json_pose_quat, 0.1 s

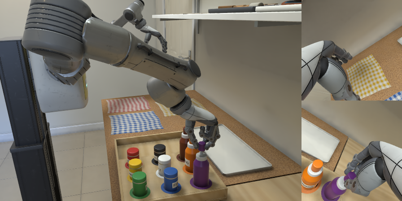R 454 -437 180, 4 4 -100, 99 -14 4, 10, tips 16 36 133, 27 61 135, 6 64 135, -11 47 60. L 513 291 373, 0 0 -100, -100 0 0, 104, tips 9 10 133, 25 -112 135, 7 -113 135, -11 -113 131. Base. Camera 135 -1095 568, 23 92 -32, 97 -26 -4
{"right": {"position": [0.454, -0.437, 0.180], "rotation": [0.000, 0.756, 0.654, 0.027], "gripper": 0.010, "thumb": [0.016, 0.036, 0.133], "index": [0.027, 0.061, 0.135], "middle": [0.006, 0.064, 0.135], "ring": [-0.011, 0.047, 0.060]}, "left": {"position": [0.513, 0.291, 0.373], "rotation": [0.001, 0.707, -0.707, -0.001], "gripper": 0.104, "thumb": [0.009, 0.010, 0.133], "index": [0.025, -0.112, 0.135], "middle": [0.007, -0.113, 0.135], "ring": [-0.011, -0.113, 0.131]}, "base": [0.000, 0.000, 0.000]}

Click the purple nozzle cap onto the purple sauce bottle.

{"right": {"position": [0.454, -0.438, 0.177], "gripper": 0.000, "thumb": [0.018, 0.065, 0.121], "index": [0.023, 0.046, 0.129], "middle": [0.005, 0.047, 0.127]}, "left": {"position": [0.514, 0.291, 0.373], "rotation": [0.001, 0.707, -0.707, 0.000]}}
